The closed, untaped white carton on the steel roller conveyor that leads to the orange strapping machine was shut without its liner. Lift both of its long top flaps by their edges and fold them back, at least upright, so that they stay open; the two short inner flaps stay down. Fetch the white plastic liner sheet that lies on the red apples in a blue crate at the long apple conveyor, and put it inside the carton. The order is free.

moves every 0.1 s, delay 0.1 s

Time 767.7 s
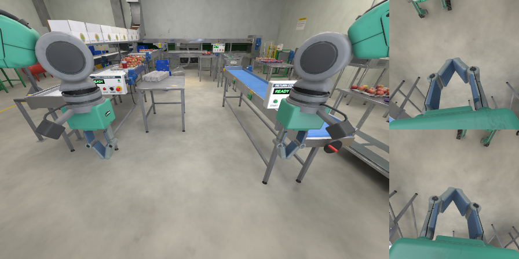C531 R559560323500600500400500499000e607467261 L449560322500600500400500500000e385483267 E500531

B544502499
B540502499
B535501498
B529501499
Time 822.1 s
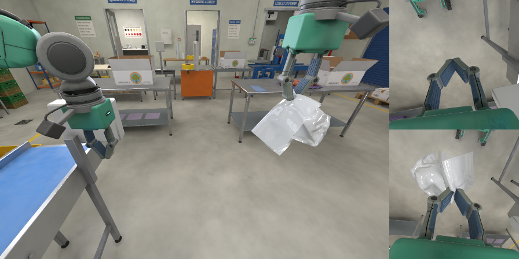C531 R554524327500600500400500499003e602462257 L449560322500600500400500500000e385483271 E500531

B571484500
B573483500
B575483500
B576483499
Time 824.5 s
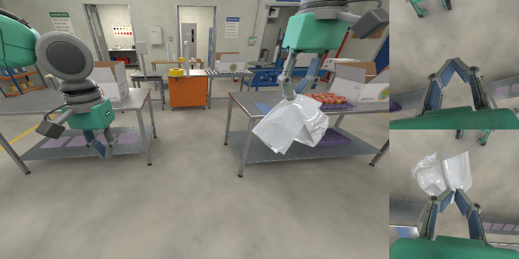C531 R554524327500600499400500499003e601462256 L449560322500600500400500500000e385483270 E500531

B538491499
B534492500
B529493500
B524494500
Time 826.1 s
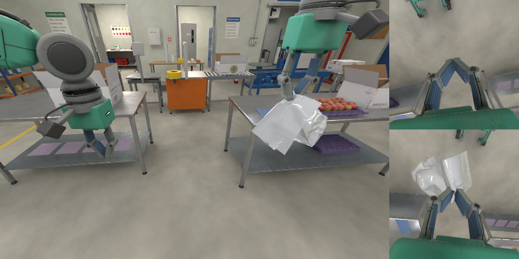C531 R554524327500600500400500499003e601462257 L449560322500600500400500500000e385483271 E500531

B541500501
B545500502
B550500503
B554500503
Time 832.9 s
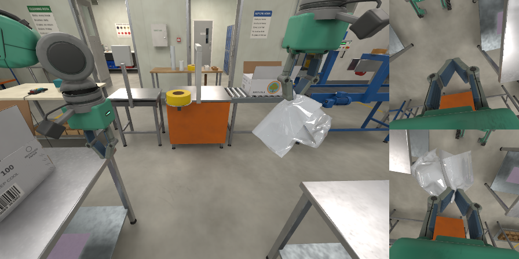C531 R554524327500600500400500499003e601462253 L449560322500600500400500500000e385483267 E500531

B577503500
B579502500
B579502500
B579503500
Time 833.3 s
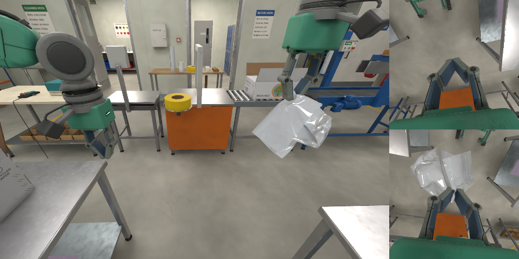C531 R554524327500600500400500499003e602462252 L449560322500600500400500500000e385483267 E500531

B580503500
B580503500
B579502500
B578503500
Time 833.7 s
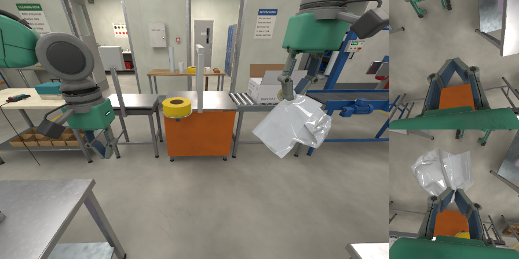C531 R554524327500600500400500499003e602462252 L449560322500600500400500500000e385483266 E500531

B577502500
B575502500
B572502500
B570503500
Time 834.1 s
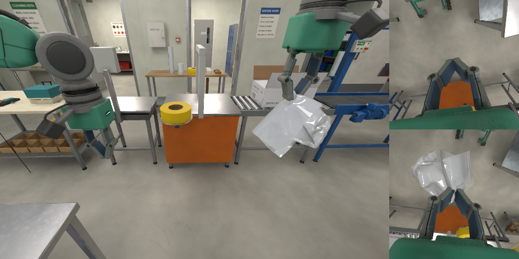C531 R554524327500600499400500499003e602462252 L449560322500600500400500500000e385483266 E500531

B568503500
B565502500
B561502500
B557502500
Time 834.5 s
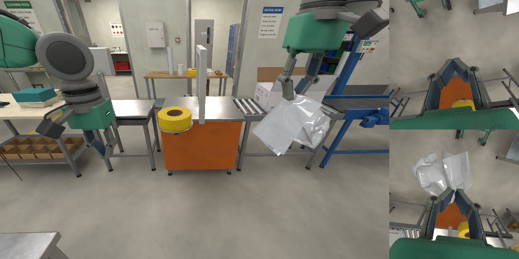C531 R554524327500600499400500499003e602462253 L449560322500600500400500500000e385483267 E500531

B553502500
B549501500
B545501500
B540501500
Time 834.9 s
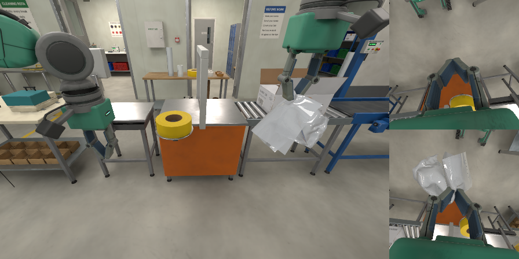C531 R554524327500600500400500499003e602462254 L449560322500600500400500500000e385483268 E500531

B535501500
B530501500
B525501500
B519501500
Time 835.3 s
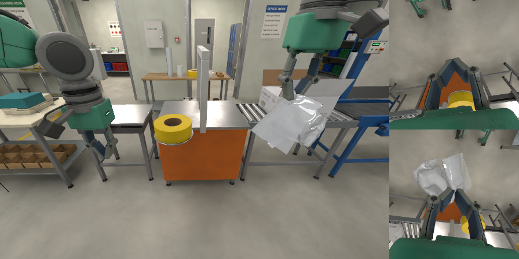C531 R554524327500600499400500499003e601462255 L449560322500600500400500500000e385483269 E500531

B514501500
B509500500
hold
B504499498
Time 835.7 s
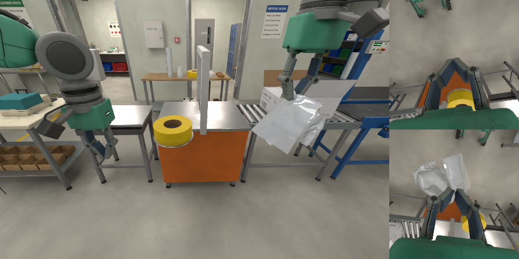C531 R554524327500600499400500499003e602462256 L449560322500600500400500500000e385483270 E500531

B510498495
B519495491
B527493488
B534491485
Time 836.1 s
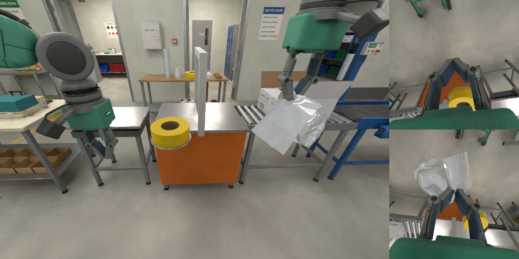C530 R554524327500600500400500499003e602462257 L449560322501600500400501500000e385483270 E500531

B540490482
B546488480
B552486477
B558485474
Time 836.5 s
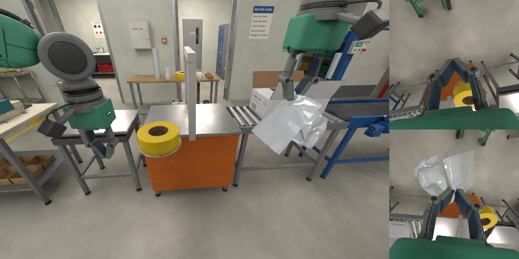C531 R554524327500600500400500499003e601462255 L450560322500600500400500500000e385483268 E500531

B562484472
B567482470
B570481469
B572480468
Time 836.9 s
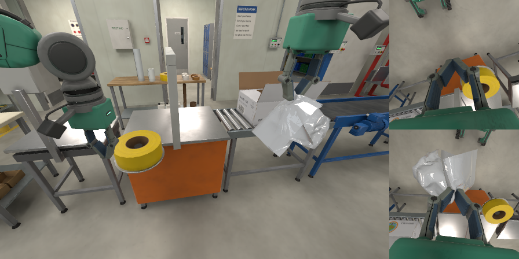C531 R554524327500600500400500499003e601462254 L450560322500600500400500500000e385483266 E500531

B573480467
B574480467
B574480467
B573480467
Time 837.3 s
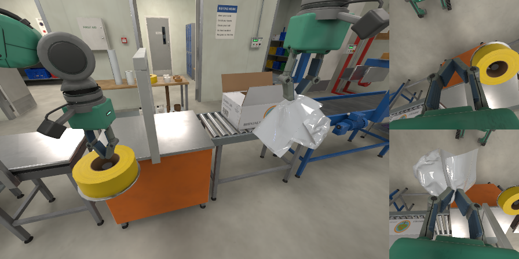C531 R554524327500600500400500499003e601462254 L450560322500600500400500500000e384483266 E500531

B572480467
B570481469
B566482471
B562483472
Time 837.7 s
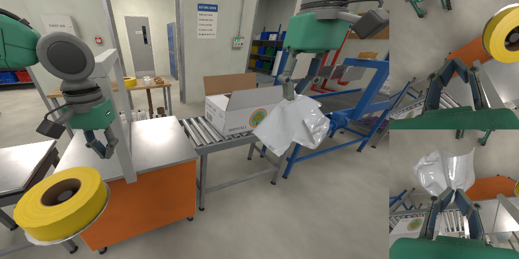C531 R554524327500600499400500499003e601462253 L449560322500600500400500500000e384483266 E500531

B557485474
B552486476
B547488479
B541489482
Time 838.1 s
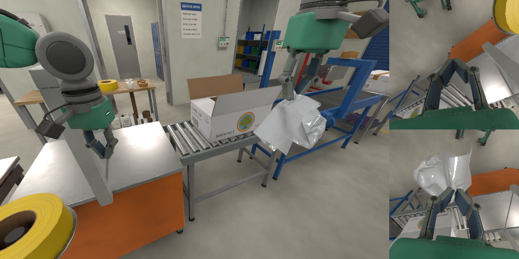C531 R554524327500600499400500499003e600462254 L449560322500600500400500500000e384483267 E500531

B534492485
B526493488
B519495491
B511497495
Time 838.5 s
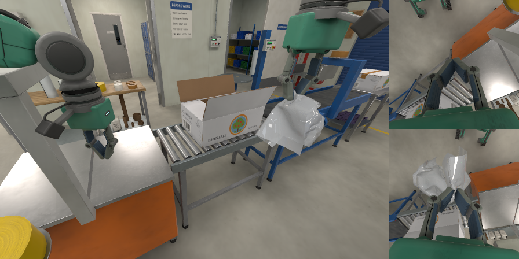C531 R554525327500600499400500499003e601462255 L449560322500600500400500500000e384483268 E500531

B505499498
B504497502
B508493505
B513487508
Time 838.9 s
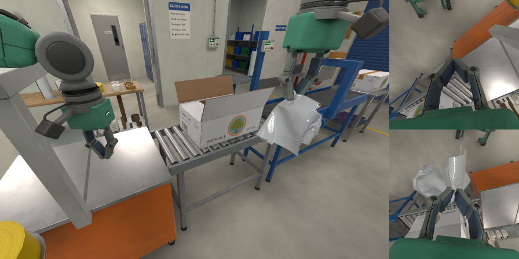C531 R554524327500600500400500499003e601462256 L449560322500600500400500500000e385483271 E500531

B519481511
B524476514
B530472517
B534469520
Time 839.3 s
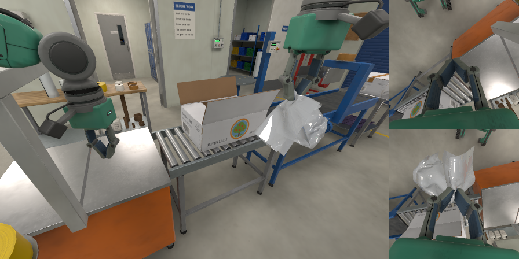C531 R555524327500600500400500499003e602462255 L450560322501600500400501500000e386483270 E500531

B539465523
B542462525
B546459527
B549456529
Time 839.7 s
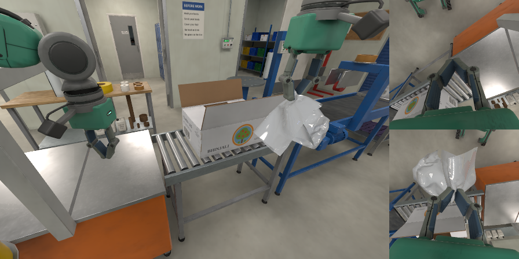C531 R555524327500600500400500499003e601462254 L450560322500600500400500500000e385483270 E500531

B552453530
B554451531
B556450532
B558448533
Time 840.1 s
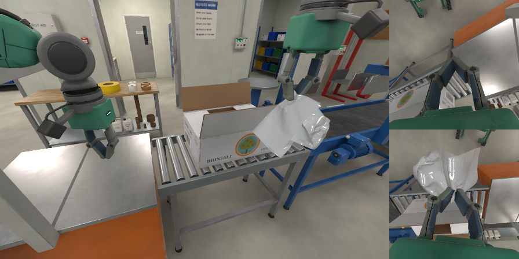C531 R554524327500600500400500499003e600462253 L450560322500600500400500500000e384483269 E500531

B558448534
B557448534
B557449533
B556450532
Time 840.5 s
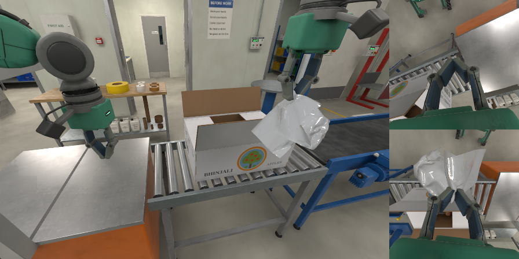C531 R554524327500600499400500499003e599462252 L449560322500600500400500500000e383483269 E500531

B554452531
B552453530
B549455529
B546458527
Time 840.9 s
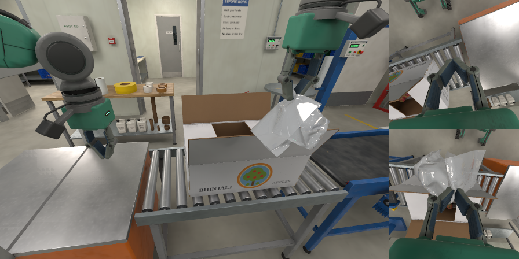C531 R554524327500600499400500499003e599462253 L449560322500600500400500500000e383483269 E500531

B542461525
B539464522
B535468520
B530473517
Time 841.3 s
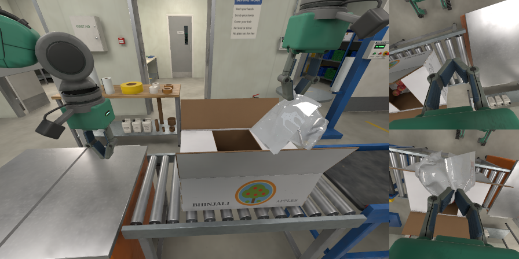C531 R554525327500600499400500499003e599462254 L449560322500600500400500500000e383483269 E500531

B524478515
B519482512
B514487509
B509492505
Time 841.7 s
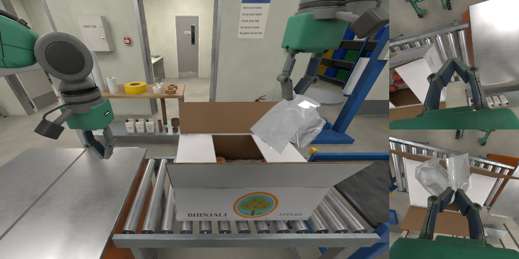C531 R554524327500600499400500499003e599462255 L449560322500600500400500500000e383483270 E500531

hold
hold
hold
hold
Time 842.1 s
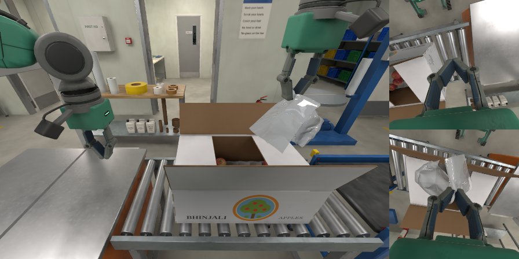C531 R554524327500600500400500499003e600462256 L449560322500600500400500500000e384483270 E500531

hold
hold
hold
hold
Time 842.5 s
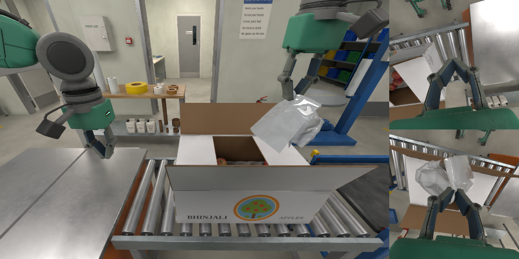C531 R554524327500600500400500499003e601462256 L449560322500600500400500500000e385483270 E500531

hold
hold
hold
hold
